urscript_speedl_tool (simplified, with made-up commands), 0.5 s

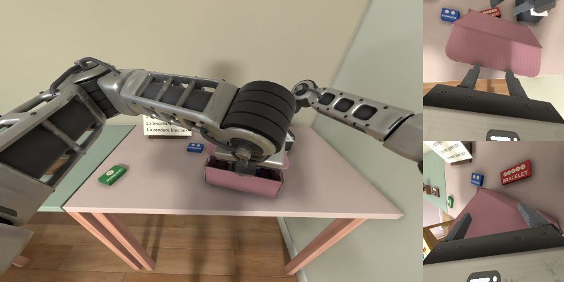R 143 287 448, -60 77 22, 79 52 32, 104. L 79 241 249, 15 82 55, 97 0 -26, 56. Base. Head 14 36. Camera 1357, 0 59 81, 100 0 0

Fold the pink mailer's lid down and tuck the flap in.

right: speedl(in_tool([0.002, 0.002, 0.016, 0.02, -0.02, 0.00]), a=5)
right: rq_move(14)
left: speedl(in_tool([0.000, 0.000, 0.000, 0.00, 0.00, 0.00]), a=5)
left: rq_move(125)
set_base([0.000, 0.000, 0.000])
set_head([0.00, 0.00])
